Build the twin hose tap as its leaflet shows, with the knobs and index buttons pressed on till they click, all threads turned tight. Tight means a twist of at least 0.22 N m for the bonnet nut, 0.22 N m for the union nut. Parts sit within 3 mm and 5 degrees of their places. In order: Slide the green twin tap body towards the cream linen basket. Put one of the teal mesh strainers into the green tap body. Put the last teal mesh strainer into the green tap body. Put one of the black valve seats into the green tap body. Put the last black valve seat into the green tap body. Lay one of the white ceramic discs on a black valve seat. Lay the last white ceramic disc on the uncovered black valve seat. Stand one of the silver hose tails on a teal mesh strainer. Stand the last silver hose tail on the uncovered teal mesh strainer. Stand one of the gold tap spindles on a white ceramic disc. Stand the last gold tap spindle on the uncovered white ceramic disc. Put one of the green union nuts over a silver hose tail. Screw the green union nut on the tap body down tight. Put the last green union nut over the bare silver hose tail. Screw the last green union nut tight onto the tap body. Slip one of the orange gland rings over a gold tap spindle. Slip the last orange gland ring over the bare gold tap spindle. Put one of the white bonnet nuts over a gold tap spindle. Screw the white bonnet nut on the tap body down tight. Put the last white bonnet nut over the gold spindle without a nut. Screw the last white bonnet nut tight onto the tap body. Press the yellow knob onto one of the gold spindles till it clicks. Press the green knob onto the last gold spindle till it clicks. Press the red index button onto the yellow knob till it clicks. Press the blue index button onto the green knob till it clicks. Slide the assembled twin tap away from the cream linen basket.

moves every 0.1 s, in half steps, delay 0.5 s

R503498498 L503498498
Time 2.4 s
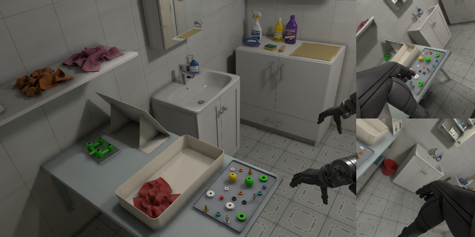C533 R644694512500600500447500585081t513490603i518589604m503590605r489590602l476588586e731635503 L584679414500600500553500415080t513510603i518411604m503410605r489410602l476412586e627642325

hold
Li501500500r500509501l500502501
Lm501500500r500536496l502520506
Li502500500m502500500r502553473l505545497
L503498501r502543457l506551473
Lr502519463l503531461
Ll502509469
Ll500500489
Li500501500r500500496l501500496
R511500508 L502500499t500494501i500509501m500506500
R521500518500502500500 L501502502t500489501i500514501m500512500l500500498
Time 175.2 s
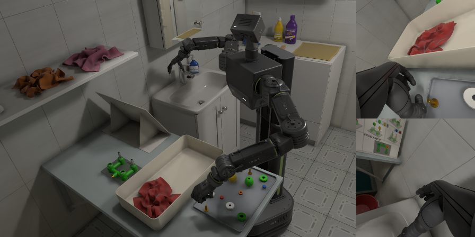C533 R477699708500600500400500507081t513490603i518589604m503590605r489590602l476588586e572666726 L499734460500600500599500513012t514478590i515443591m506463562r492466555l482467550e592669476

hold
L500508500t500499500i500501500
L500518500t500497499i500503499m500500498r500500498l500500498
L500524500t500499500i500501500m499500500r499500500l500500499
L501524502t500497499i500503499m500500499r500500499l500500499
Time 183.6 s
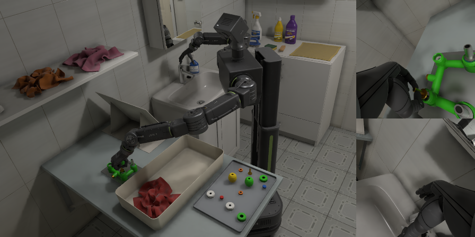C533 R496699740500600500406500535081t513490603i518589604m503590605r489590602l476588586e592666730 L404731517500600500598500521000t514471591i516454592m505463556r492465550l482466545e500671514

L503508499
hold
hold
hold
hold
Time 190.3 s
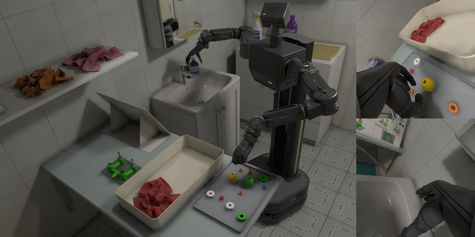C533 R509699737500600500400500497081t513490603i518589604m503590605r489590602l476588586e602666765 L547728504500600500579500561010t515477591i515445591m505464562r492467555l482467550e638664518

L512522504
hold
hold
hold
hold
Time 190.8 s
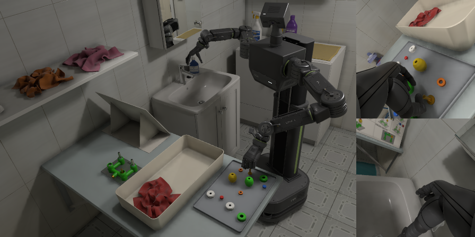C533 R509699737500600500400500497081t513490603i518589604m503590605r489590602l476588586e602666765 L557738507500600500578500563010t515477591i515445591m505464562r492467555l482467550e646668518

L502510499
L502518499499498503500
L503524501
L501522502
L501518502
L500514500
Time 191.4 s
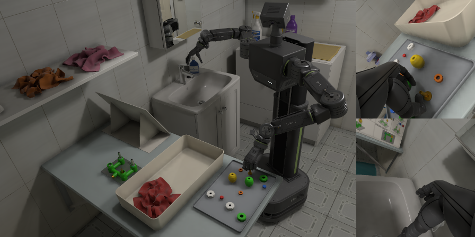C533 R509699737500600500400500497081t513490603i518589604m503590605r489590602l476588586e602666765 L558740507500600500578500563010t515477591i515445591m505464562r492467555l482467550e647669518

hold
hold
L503500501
hold
hold
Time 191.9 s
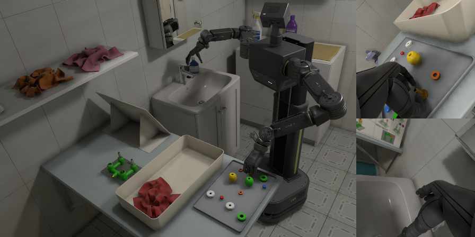C533 R509699737500600500400500497081t513490603i518589604m503590605r489590602l476588586e602666765 L558745507499600500577500563010t515477591i515445591m505464562r492467555l482467550e646670518

Lt500495500i500505500
hold
Li501505500
Li501505500
Lt500499500i501505500
Lt500499500i500505500
Lt500497500i500505500
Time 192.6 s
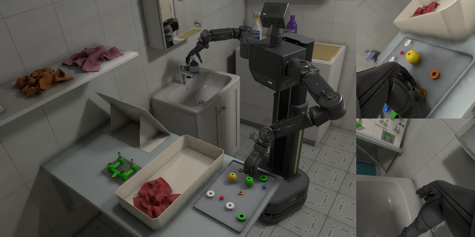C533 R509699737500600500400500497081t513490603i518589604m503590605r489590602l476588586e602666765 L558746507499600500577501563006t515474591i515447591m505464562r492467555l482467550e645671518

Lt500499499i500501499
Lt500498498i500502498m500500498r500500498l501500498
Lm500500497
L501494502t501496498i501504498r500500497
L501484502m500500497l500500498
L494470499t500496499r500500498l500500498e499484498
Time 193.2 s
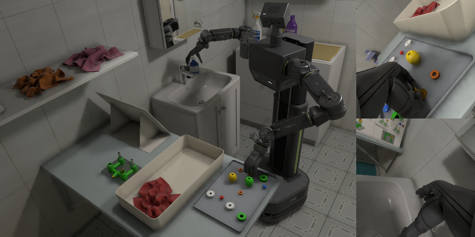C533 R509699737500600500400500497081t513490603i518589604m503590605r489590602l476588586e602666765 L558746507499600500577501563000t515472591i515454592m505464562r492467555l482467550e645671518

L485462496m500500497l500500498
L471454493r500499498
L457448490
L441442487
L428436483
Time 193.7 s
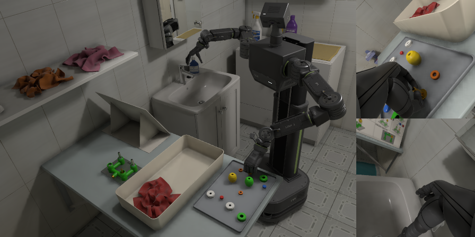C533 R509699737500600500400500497081t513490603i518589604m503590605r489590602l476588586e602666765 L558745507499600500577500563000t515471590i516454591m505463559r492467552l482467548e645671518

L416432482
L405426479
L395424476
L390424475e396474521
L398440476498498501500e395476526
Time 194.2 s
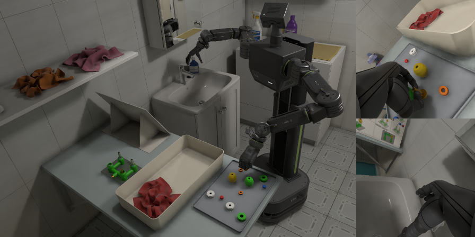C533 R509699737500600500400500497081t513490603i518589604m503590605r489590602l476588586e602666765 L551736505499600500577500563000t514471590i516454591m506463556r492466550l482467546e641667518

L413466481
L438488486
L466498492
L488500496498500501500
hold
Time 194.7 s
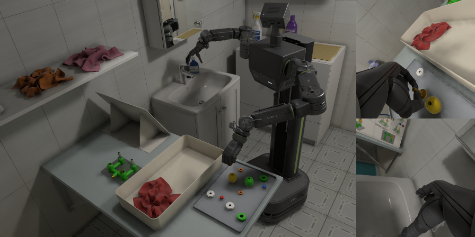C533 R509699737500600500400500497081t513490603i518589604m503590605r489590602l476588586e602666765 L530721500500600501578500563000t514471590i516454591m506463556r492466550l482467546e623663520

hold
hold
hold
B505501495
B514504487
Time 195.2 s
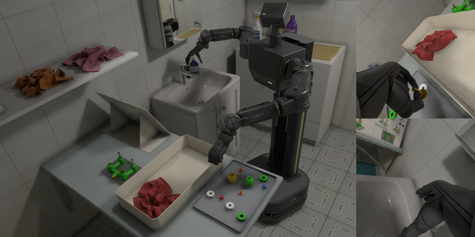C533 R509699737500600500400500497081t513490603i518589604m503590605r489590602l476588586e602666765 L517717498500600500577500564000t514471590i516454591m506463556r492466550l482467546e610661524

B524507478
B533509469
B541511461
B548512454
B554513449
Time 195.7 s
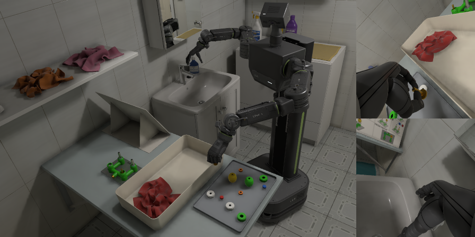C533 R509699738500600499400500498081t513490603i518589604m503590605r489590602l476588586e602666764 L515716498499600500578501563000t514471590i516454591m506463556r492466550l482467546e609662524

B557514446
B559515444
Lt502497499r499499499l500499499 B560515444
B558514445
B554513448
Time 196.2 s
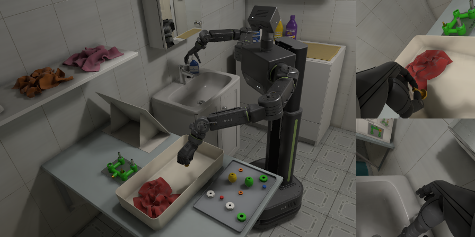C533 R506699740500600500401500512081t513490603i518589604m503590605r489590602l476588586e601666754 L479717501499600500586501552000t514471590i516454591m506463556r492466550l482467546e579662515

B550513453
B543511460
B535509467
B526507475
B517505484
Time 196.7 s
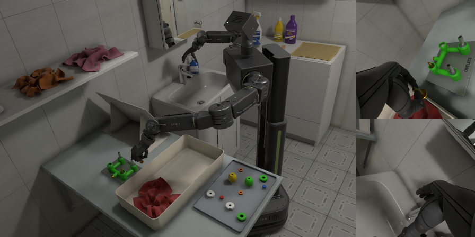C533 R501699743500600500405500532081t513490603i518589604m503590605r489590602l476588586e598666738 L426718515500600500594500533000t515471590i516454591m506463556r491465549l482466545e527662508

hold
hold
hold
hold
hold
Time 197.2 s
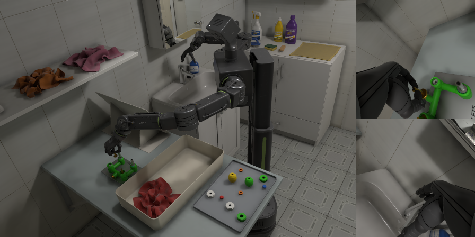C533 R498699746500600500410500544081t513490603i518589604m503590605r489590602l476588586e595666728 L395717530500600500598500521000t516471590i516454591m506463556r491465549l482466545e492661510

hold
hold
hold
hold
hold
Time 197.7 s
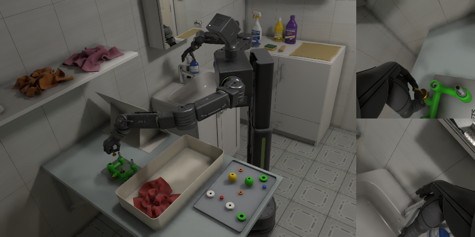C533 R499699747500600500410500544081t513490603i518589604m503590605r489590602l476588586e594666727 L395717531499600500598501520000t516471590i516454591m506463556r491465549l482466545e489661510

hold
L492512502
L482524504
L469538506500498500500
L461544508
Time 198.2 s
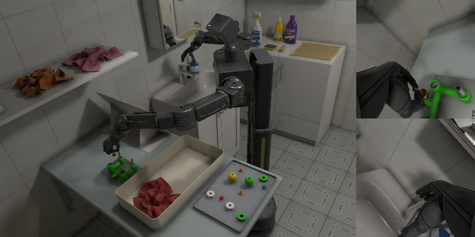C533 R499699747500600500410500544081t513490603i518589604m503590605r489590602l476588586e594666727 L395717530499600500598501520000t516471590i516454591m506463556r491465549l482466545e489662510

L463548509
L467544510
L477538505
L486530501
L493518501
